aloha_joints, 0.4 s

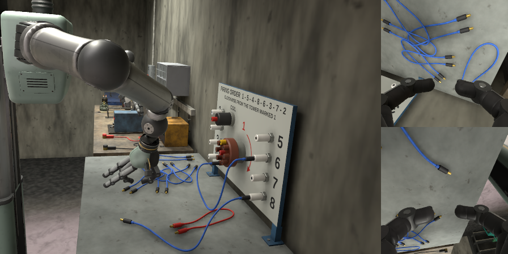R joints 83 66 -109 123 -59 4 -42, 346 -224 171, -16 35 -92, -98 -12 13, 24, tips 0 -22 129, 23 102 130, 0 20 131, -23 100 131. L joints 120 90 -129 110 -64 12 22, 442 427 255, 20 -34 -92, 1 94 -34, 24, tips 0 22 129, 23 -103 129, 0 -20 130, -23 -103 129. Torso joints 927. Base. Camera 224 -1206 602, 28 93 -23, 96 -27 6
[2.099, 1.574, -2.252, 1.918, -1.111, 0.204, 0.388, 0.19, 0.000, 0.022, 0.129, 0.023, -0.103, 0.129, 0.000, -0.020, 0.130, -0.023, -0.103, 0.129, 1.449, 1.159, -1.899, 2.155, -1.031, 0.062, -0.732, 0.19, 0.000, -0.022, 0.129, 0.023, 0.102, 0.130, 0.000, 0.020, 0.131, -0.023, 0.100, 0.131, 0.927, 0.000, 0.000, 0.000]

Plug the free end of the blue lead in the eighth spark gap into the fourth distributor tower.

[2.097, 1.572, -2.254, 1.916, -1.108, 0.205, 0.388, 0.19, 0.000, 0.022, 0.129, 0.023, -0.103, 0.129, 0.000, -0.019, 0.130, -0.023, -0.103, 0.129, 1.389, 0.957, -1.984, 2.116, -1.046, 0.020, -1.108, 0.19, 0.000, -0.022, 0.129, 0.023, 0.102, 0.130, 0.000, 0.021, 0.130, -0.023, 0.102, 0.129, 0.928, 0.000, 0.000, 0.000]
